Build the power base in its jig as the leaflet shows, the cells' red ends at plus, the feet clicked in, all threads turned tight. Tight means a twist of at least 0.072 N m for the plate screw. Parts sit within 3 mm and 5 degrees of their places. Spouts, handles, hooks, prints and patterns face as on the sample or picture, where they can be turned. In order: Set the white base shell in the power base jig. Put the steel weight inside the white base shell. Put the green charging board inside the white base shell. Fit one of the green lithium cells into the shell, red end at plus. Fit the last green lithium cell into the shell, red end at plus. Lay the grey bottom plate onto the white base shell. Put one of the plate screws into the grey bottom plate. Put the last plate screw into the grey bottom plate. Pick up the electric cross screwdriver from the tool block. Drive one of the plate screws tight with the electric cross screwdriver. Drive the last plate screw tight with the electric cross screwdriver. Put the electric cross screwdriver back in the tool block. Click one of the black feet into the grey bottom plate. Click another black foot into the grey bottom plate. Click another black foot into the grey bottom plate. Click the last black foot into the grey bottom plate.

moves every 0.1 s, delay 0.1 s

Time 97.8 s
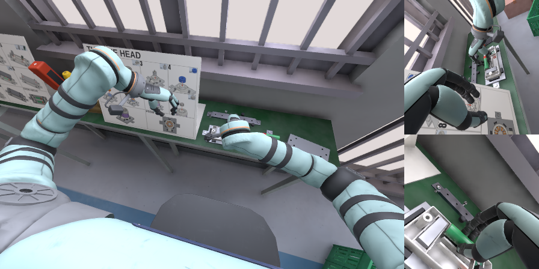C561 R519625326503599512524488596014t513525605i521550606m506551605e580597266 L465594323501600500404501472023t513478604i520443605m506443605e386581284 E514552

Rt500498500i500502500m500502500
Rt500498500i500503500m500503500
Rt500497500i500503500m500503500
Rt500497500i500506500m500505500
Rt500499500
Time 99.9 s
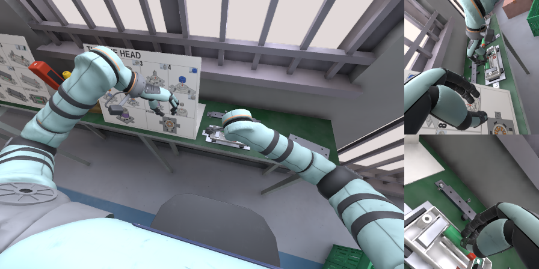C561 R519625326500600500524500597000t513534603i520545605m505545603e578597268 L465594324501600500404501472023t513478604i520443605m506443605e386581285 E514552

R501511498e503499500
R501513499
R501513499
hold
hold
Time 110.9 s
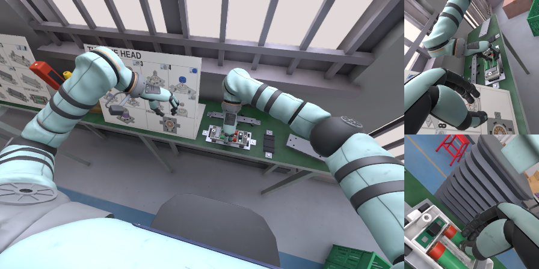C561 R517626318500600500476500403004t513530604i520546604m505548604e567573288 L465594324501600500404501472023t513478604i520443605m506443605e386582285 E514552

R501511500500500500500
hold
hold
R501500499500504500500t500503500i500502501m500501501
R502490499500510500500t500489502i502515503m500514503
R506483499500521500500t500473502i502529502m500528502
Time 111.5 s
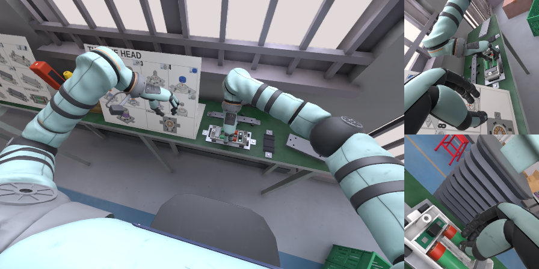C561 R517625317500600500471500404005t513530604i520547605m505549605e569572287 L465594324501600500404501472023t513478604i520443605m506443605e386581285 E514552

R511481496500530500500t500468500i500529500m500531500
R522487494500535500500t500476499i499523498
R532494494500536500500
R535497494500536501500i499505499
R534499495500537501500
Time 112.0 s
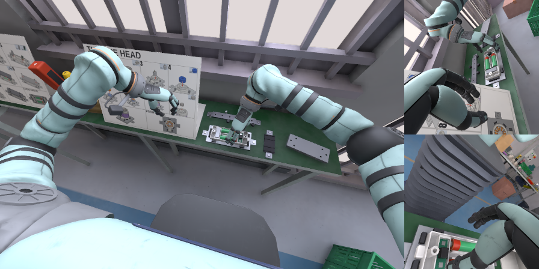C561 R528619316501600500422501438070t513498605i520581606m505581605e594575276 L465594323501600500404501472023t513478604i520443605m506443605e386581284 E514552

R533500495500537500500
R534499495500537500500
R534499494500537501500
R533499494500537501500
R533499494499537500500
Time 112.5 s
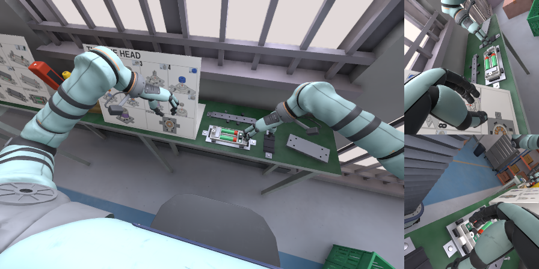C561 R546619313500600500400500505072t513497605i520581605m505582605e614575254 L464594323501600500404501472023t513478604i520443605m506443605e385581284 E514552

R534499495499537500500e521496463
R533499495500537500500
R533499495500537500500
R533499495500537500500
R533499495500537500500
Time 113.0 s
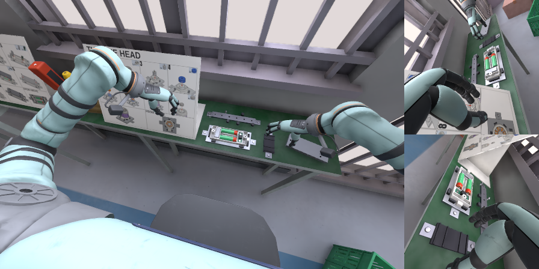C561 R565619311500600499428500569072t513497605i520581605m505582605e624570235 L464594323501600500404501472023t513478604i520443605m506443605e385581285 E514552

R532499494500537500500
R533499495500537499500e504500479
R533500495500537499500
R532501495500538500500
R527505496500538500500
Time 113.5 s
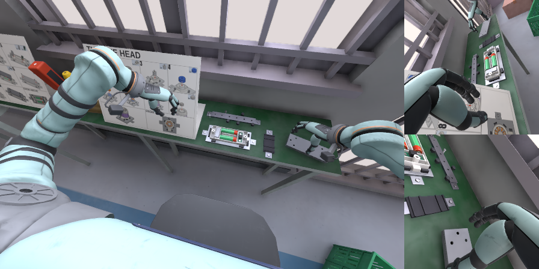C561 R583619309499600499490501600072t513497605i520581605m505582605e627569223 L464594323501600500404501472023t513478604i520443605m506443605e385581285 E514552

R521510497500537499500
R513514498500533499500
R506516498500527499500
R501510499500515499500
R499503499500505499500
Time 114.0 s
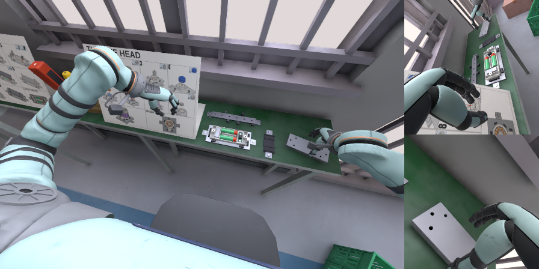C561 R592626308499600500548500588072t513497605i520581605m505582605e623579225 L464594323501600500404501472023t513478604i520443605m506443605e385581285 E514552

R499500499
hold
R500500499
R499506500
R499511500
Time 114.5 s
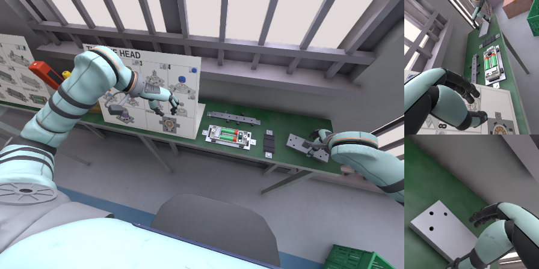C561 R592627308500600500549500587072t513497605i520581605m505582605e622580225 L464594323501600500404501472023t513478604i520443605m506443605e385581285 E514552

R499508500
hold
hold
hold
Rt500505500i500495500m500495500
hold
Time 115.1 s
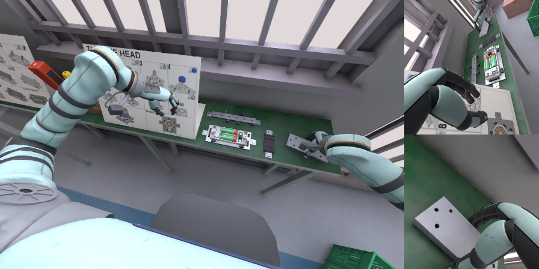C561 R591630308500600500549500587070t513498605i520580605m505581605e621581225 L464594323501600500404501472023t513478604i520443605m506443605e385581285 E514552

Ri500495500m500495500
Rt500504500i500495500m500495500
Rt500504500i500495500m500495500
Rt500504500i500495500m500495500
Rt500504500i500495500m500495500
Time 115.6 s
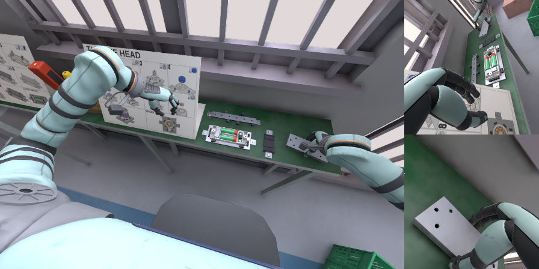C561 R591630308500600500549500587056t513504605i520572605m505573605e621581225 L464594323501600500404501472023t513478604i520443605m506443605e385581285 E514552

Rt500499500i501500500m501500500
Rt500504500i500499500m500499500
Rt500509500i500497500m500497499
Rt500513500i499495500m500495499
Rt501511500
Rt501511500i499494500m500494500
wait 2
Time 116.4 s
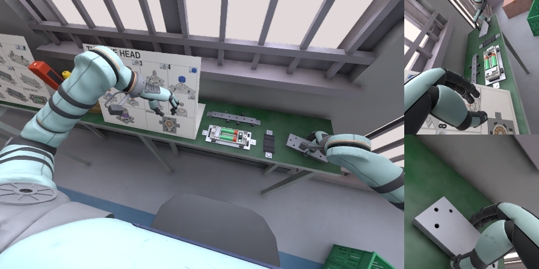C561 R591630308500600500549500587054t513505605i520572605m506572605e621581225 L464594323501600500404501472023t513478604i520443605m506443605e385581285 E514552

R500487499i500494500
R498476499500499500500
R487469502500497500500
R473469504499495500500
R458480507500494500500
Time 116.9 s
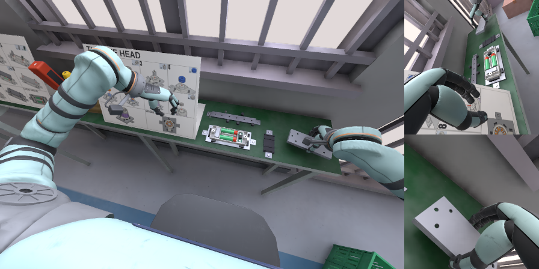C561 R586619309500600500546500589054t513505605i520571605m506572606e622578230 L464594324501600500404501472023t513478604i520443605m506443605e385581285 E514552

R446492510500494500500
R440497511500495501500
R440498511500495501500
R440499510500494500500
R441498510500494500500
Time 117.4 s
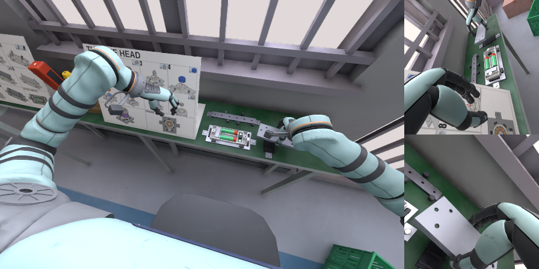C561 R554617315500600499536500593054t513505605i520571605m506572606e605590251 L464594323501600500404501472023t513478604i520443605m506443605e385581284 E514552

R441498510500494501500e459510535
R442499509500494501500e458507532
R446500508501495500500e459505528
R452501508501496500500
R467506505500496501500
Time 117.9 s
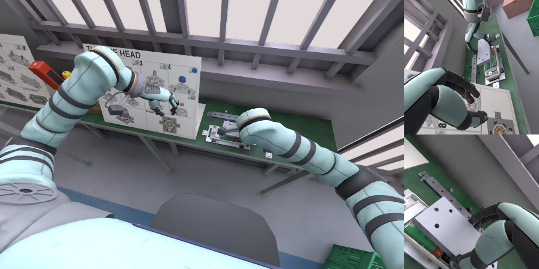C561 R523618321501600500527500596054t513505605i520571605m506572606e582594268 L465594323501600500404501472023t513478604i520443605m506443605e386581284 E514552

R483510502500496501500
R494506500
R499501499
hold
hold
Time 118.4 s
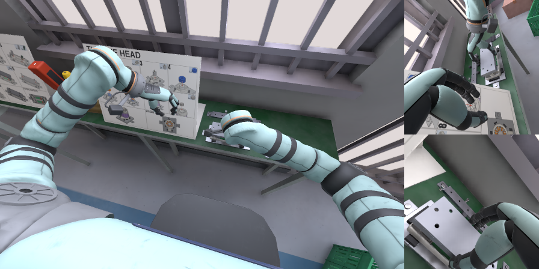C561 R518621321500600500523500597054t513505605i520571605m506572606e579595269 L465594323501600500404501472023t513478604i520443605m506443605e386581284 E514552

R501502500
R501506500
R501508499
R501507499
R501504499
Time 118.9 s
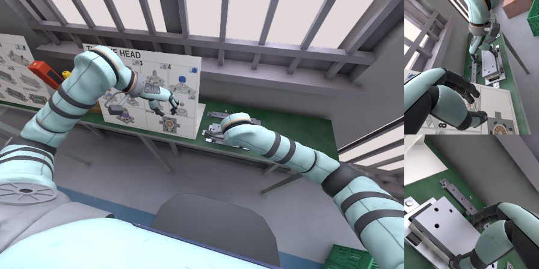C561 R518625322500600500523500597054t513505605i520571605m506572606e580596268 L465594323501600500404501472023t513478604i520443605m506443605e386581284 E514552

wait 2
Rt500509500i500496500m500496499
Rt500503500i500499500m500499500
Rt500499500i500501500m500501500
Rt500499500i500501500m500501500
Rt500498500i500502500m500502500
Rt500498500i500503500m500503500
Rt500494500i500507500m500507500
Rm500507500
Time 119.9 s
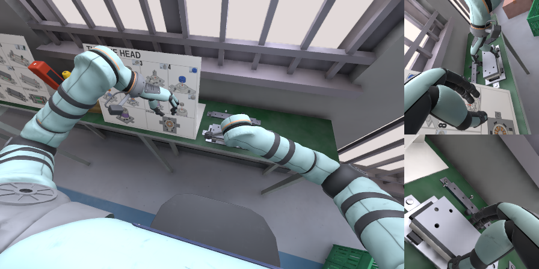C561 R519625322500600500523500597062t513501605i520576606m506576606e580596268 L465594323501600500404501472023t513478604i520443605m506443605e386581284 E514552

Rt500497500i500505500
hold
hold
hold
R501491499
R501486499
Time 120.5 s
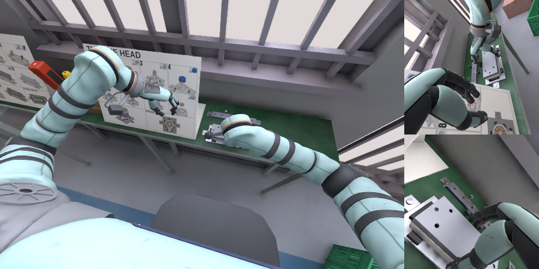C561 R519624322500600499523501597070t513498605i520581606m506581606e580595268 L465594323501600500404501472023t513478604i520443605m506443605e386581284 E514552

R500490499
R500495499
hold
hold
R500491499500498500500t500502500i500498500m500498500
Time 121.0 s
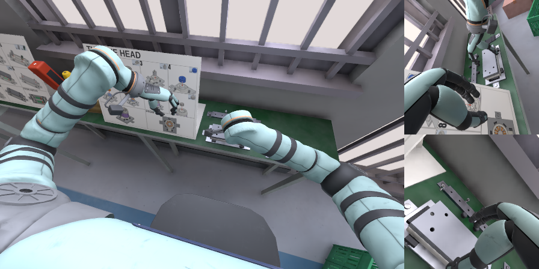C561 R519622322500600499523501597070t513498605i520581605m506581606e580595268 L465594323501600500404501472023t513478604i520443605m506443605e386581284 E514552

R499485501500495500500t500508500i500492500m500492500e504490507
R494488509500491500500t500511500i500489500m500488500
R489493516500489500500t499511500i500489500m500488500
R487496519500489500500t499510500i500489500m500488500
R486498519500489501500t500510500i500488500m500488500
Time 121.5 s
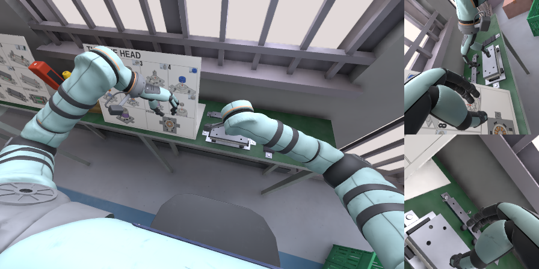C561 R514617328501600499507501600045t513510605i520568606m506567606e579589274 L465594323501600500404501472023t513478604i520443605m506443605e386581284 E514552

R486498519501489501500t500510500i500488500m500487500
R487498519501488500500t500509500i500494500m500494500
R486498519501488500500t500509500i500494500m500495500
R486499519500488501500t501508498i499494499m500494498
R487501519500488501500t500502500i500497500m500498500
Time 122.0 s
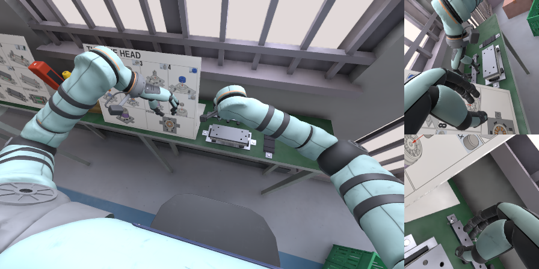C561 R506617339501600499485501599018t513524605i520555606m506554605e574583280 L465594323501600500404501472023t513478604i520443605m506443605e386581284 E514552

R487503518501487501500t500505499i500497499m500497499
R489507514501487501500t501515495i499492497m499493497
R494511509500488500500t500502500i500499500m500499500
R497512504500490500500t500496501i500503501m500503501
R499512501501492501500
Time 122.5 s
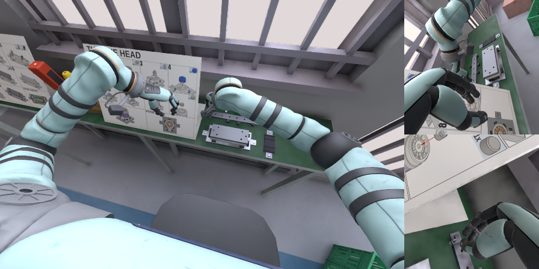C561 R501622347501600499463501593009t513530603i520551605m505551604e570581282 L465594323501600500404501472023t513478604i520443605m506443605e386581284 E514552

R500507499501495501500
hold
R500499499
hold
hold
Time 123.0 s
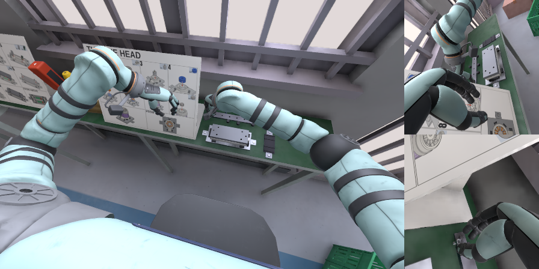C561 R501625347500600500459500591016t513525604i520554605m505554605e570582282 L465594323501600500404501472023t513478604i520443605m506443605e386581284 E514552

R500503499
R499507499
R500509499
R501509499
hold
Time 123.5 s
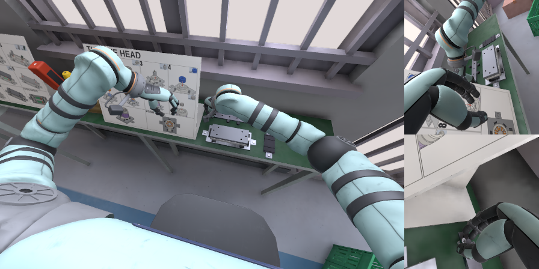C561 R500629347500600500459500591016t513525604i520554605m505554605e569584281 L465594323501600500404501472023t513478604i520443605m506443605e386581284 E514552

hold
R500498499
hold
Rt500503500i500497500m500497500
Rt500505500i500495500m500495500
Ri500495500m500495500
Rt500505500i500494500m500495500
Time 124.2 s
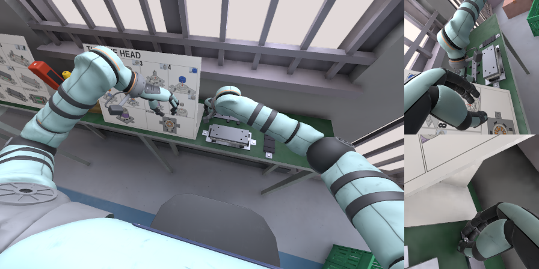C561 R500629347500600500459500591009t513529604i520550605m505550605e569584281 L465594323501600500404501472023t513478604i520443605m506443605e386581284 E514552

Rt500504500i500494500m500495500
Rt500504500i500494500m500495500
Rt499500500m500499500
R501499499t500503499i500499499m500499499
hold
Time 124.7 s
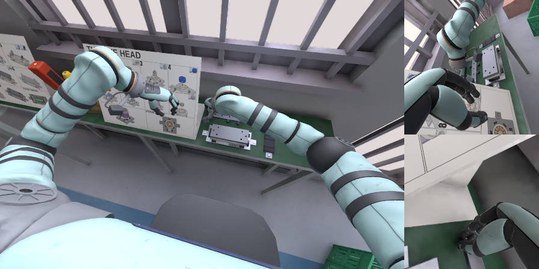C561 R500629347500600500459500591003t513530605i520544606m506546606e569584281 L465594323501600500404501472023t513478604i520443605m506443605e386581284 E514552

hold
hold
hold
R501486499
R501474497
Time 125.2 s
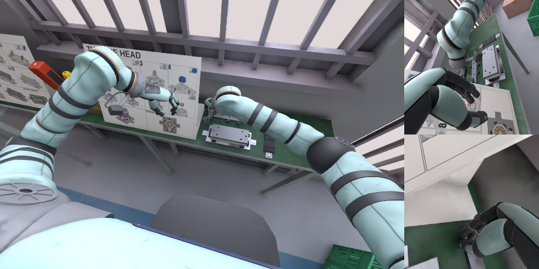C561 R500627347500600500459500591003t513531605i521546605m506546605e570583281 L465594323501600500404501472023t513478604i520443605m506443605e386581284 E514552

R502468485500499500500e512488504
R504468471500498500500
R506479459500498500500
R507494453
R506504461499499500500
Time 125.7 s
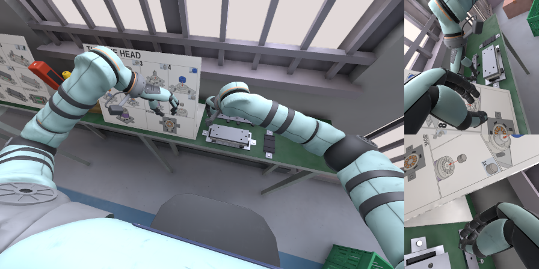C561 R502616331500600501457499590003t513531605i521546605m506546605e580582279 L465594323501600500404501472023t513478604i520443605m506443605e386581284 E514552

R504509475
R501506488499499499500
hold
hold
R501499499
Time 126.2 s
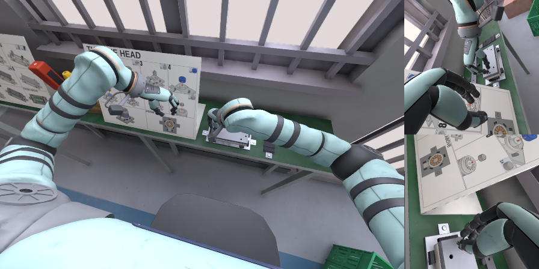C561 R503619325500600500456500590003t513531605i521546605m506546605e582585276 L465594323501600500404501472023t513478604i520443605m506443605e386581284 E514552

hold
R501501499
R500503500
R500503500
R501503499
hold
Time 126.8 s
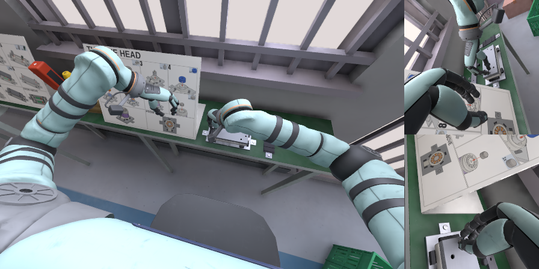C561 R503620325500600500456501590003t513531605i521546605m506546605e582586275 L465594323501600500404501472023t513478604i520443605m506443605e386581284 E514552

hold
hold
R500500499
R500502499
R501502499
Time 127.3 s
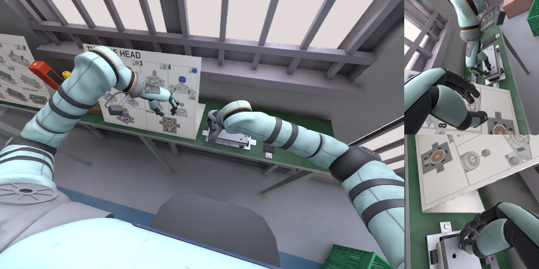C561 R503622325500600500456501590003t513531605i521546605m506546605e582586275 L465594323501600500404501472023t513478604i520443605m506443605e386581284 E514552

R501502499
hold
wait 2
Rt501501500
Rt500501500i500501500m500500501
Rt500499500m500501500
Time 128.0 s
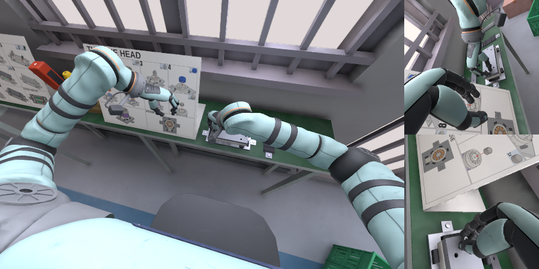C561 R503622325500600500456501590003t513531605i520546605m506546605e582586275 L465594323501600500404501472023t513478604i520443605m506443605e386581284 E514552

Rt500498500i500502500m500502500
Rt500497500i500503500m500503500
Rt500496500i500503500m500504500
Rt500494500i500505500m500505500
hold
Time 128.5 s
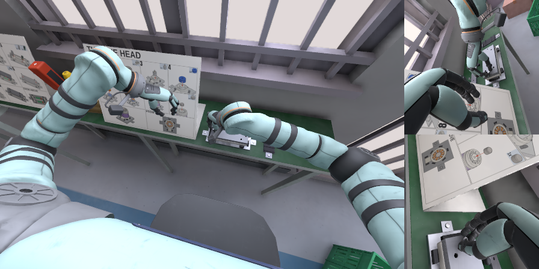C561 R503622325500600500456501590008t513529604i521549605m506549605e582586275 L465594323501600500404501472023t513478604i520443605m506443605e386581284 E514552

Rt500495500
hold
hold
hold
hold
R502490501500496501500t499498500i499501500m500502500
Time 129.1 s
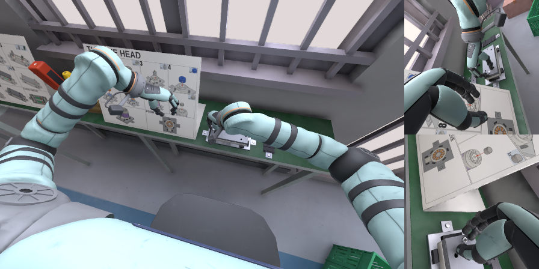C561 R503622325500600500456501590016t513524604i521553605m506552605e582586275 L465594323501600500404501472023t513478604i520443605m506443605e386581284 E514552

R505482505500493501500
R515485519501490500500t500501500
R524493533500486500500t500502500
R528499538500484500500
R526502538501485500500
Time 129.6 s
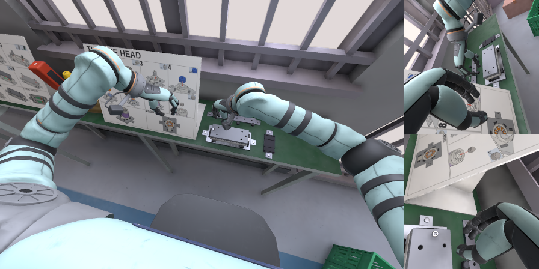C561 R512618338500600499437501578017t513524604i520553605m506554605e587578278 L465594323501600500404501472023t513478604i520443605m506443605e386581284 E514552

R519507532501486501500t500501500
R513511525501488500500
R508513520501491500500
R505511515501493500500
R503506507
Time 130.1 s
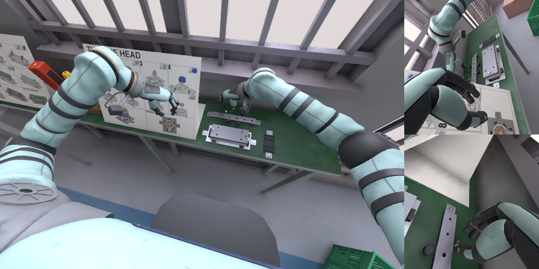C561 R519624352499600500423500564016t513525604i520554605m506554605e582577280 L465594323501600500404501472023t513478604i520443605m506443605e386581284 E514552

R501501501500498500500
R501499499500499500500
hold
hold
hold
R499503497
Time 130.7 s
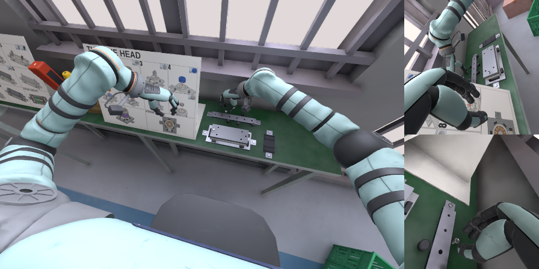C561 R519625353500600500422500562016t513525604i520554605m506554605e581577281 L465594323501600500404501472023t513478604i520443605m506443605e386581284 E514552

R497507496
R498509497
R500508498
R501505498
hold
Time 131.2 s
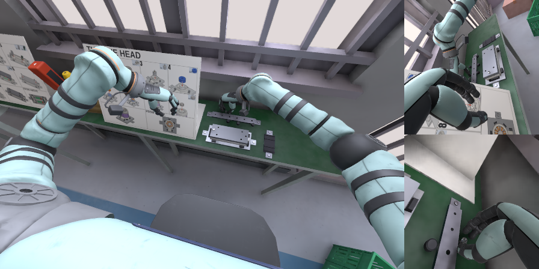C561 R518629352500600500422500562016t513525604i520554605m506554605e580580280 L465594323501600500404501472023t513478604i520443605m506443605e386581284 E514552

hold
R500498499t500502500i500497500m500497500
Rt500504500i500495500m500495500
hold
Rt500504500i500495500m500495500
Rt500504500i500495500m500495500
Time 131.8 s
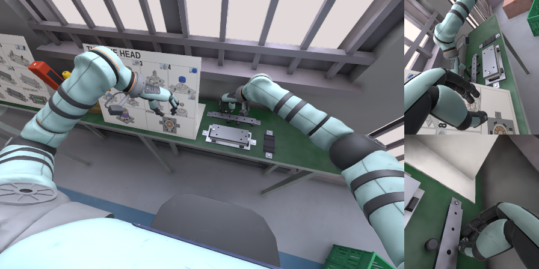C561 R518629352500600500422500562008t513529604i520549605m506549605e580580280 L465594323501600500404501472023t513478604i520443605m506443605e386581284 E514552

Rt500504500i500495500m500495500
Rt500504500i500494500m500495500
Rt500502499i500498499m500499499
hold
hold
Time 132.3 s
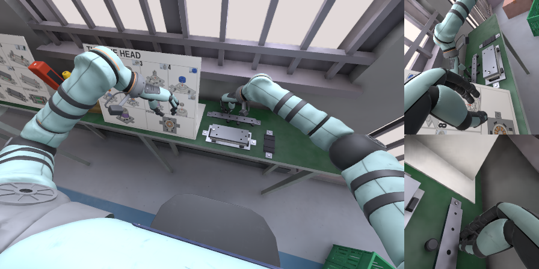C561 R518629352500600500422500562003t513530605i520545605m506546605e580580280 L465594323501600500404501472023t513478604i520443605m506443605e386581284 E514552

hold
hold
R500488496500502500500
R500476490500504500500
R501469477500508500500
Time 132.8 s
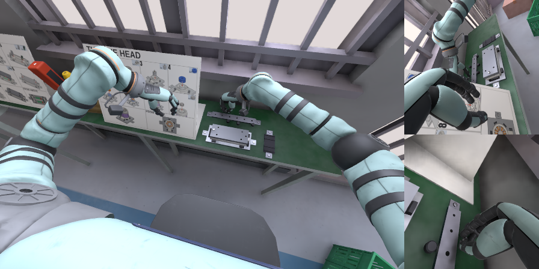C561 R518625350500600500424500565003t513530604i520545605m506546605e583578280 L465594323501600500404501472023t513478604i520443605m506443605e386581284 E514552

R504468464500513500500
R516478454500516500500
R527490449500516500500
R530497450499514500500
R529501455499513500500
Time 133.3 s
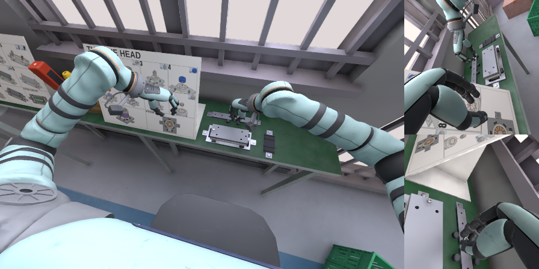C561 R527615327500600501444499583003t513530604i520545605m506546605e602577267 L464594323501600500404501472023t513478604i520443605m506443605e385581284 E514552

R521506467499512500500
R513508479499509500500
R506506490499505500500
hold
hold
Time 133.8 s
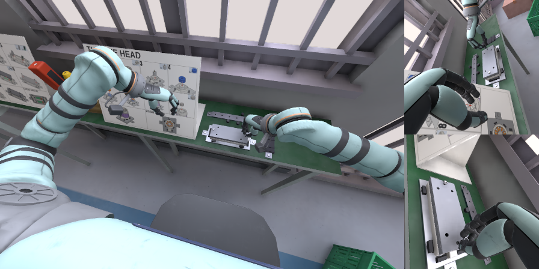C561 R534619317499600500456500590003t513530604i520545605m506546605e609579259 L465594323501600500404501472023t513478604i520443605m506443605e386581284 E514552

hold
R500500499
R499502500
R499504500
R500504499t501502500
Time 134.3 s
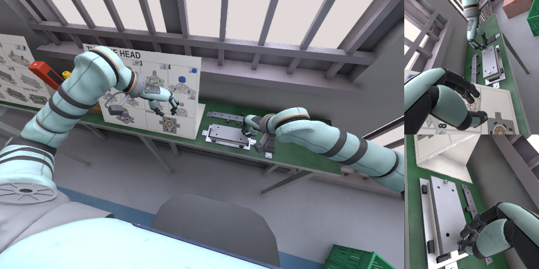C561 R533620318500600500456500590003t513530604i520545605m506546605e608580259 L464594323501600500404501472023t513478604i520443605m506443605e385581284 E514552

hold
R500499499
hold
hold
R500498501
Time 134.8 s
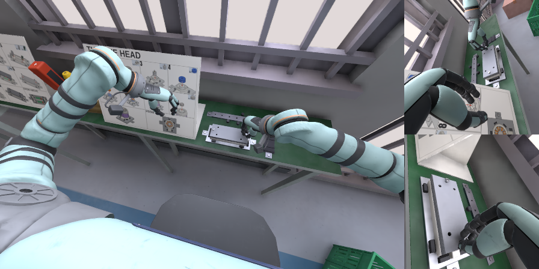C561 R533621318500600500456500590003t513530605i520545605m506546605e608580259 L464594323501600500404501472023t513478604i520443605m506443605e385581284 E514552

R501498502
R500499501
R499499499
R498498498
R498499498
